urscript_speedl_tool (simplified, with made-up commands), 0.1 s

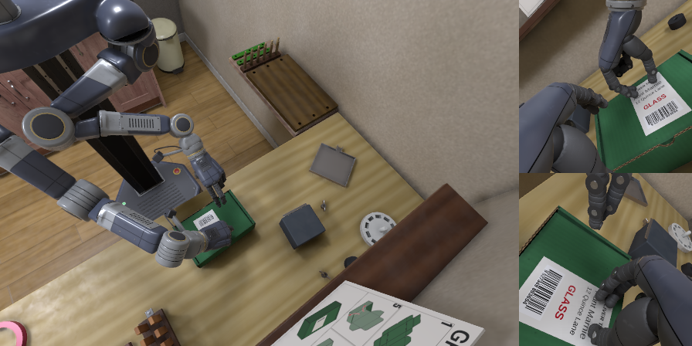R -74 859 168, 0 100 -1, 84 1 54, 27, tips 15 26 124, 24 68 125, 7 67 125, -10 41 66, -21 39 59. L -96 809 303, 18 96 -23, -58 29 76, 94, tips 15 7 124, 24 -101 125, 6 -102 126, -10 -40 66, -21 -39 59. Base. Camera 953, 7 90 42, 100 -7 0

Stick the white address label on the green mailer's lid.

right: speedl(in_tool([0.000, 0.000, 0.000, 0.00, 0.00, 0.00]), a=5)
right: rq_move(178)
right: set_thumb([0.000, 0.000, 0.000])
right: set_index([0.000, 0.000, 0.000])
right: set_middle([0.000, 0.000, 0.000])
right: set_ring([0.000, 0.000, 0.000])
right: set_little([0.000, 0.000, 0.000])
left: speedl(in_tool([-0.216, 0.002, -0.055, 0.16, -0.02, 0.01]), a=5)
left: rq_move(0)
left: set_thumb([0.000, 0.000, 0.000])
left: set_index([0.005, -0.015, -0.004])
left: set_middle([0.000, 0.000, 0.000])
left: set_ring([0.000, 0.000, 0.000])
left: set_little([0.000, 0.000, 0.000])
set_base([0.000, 0.000, 0.00])
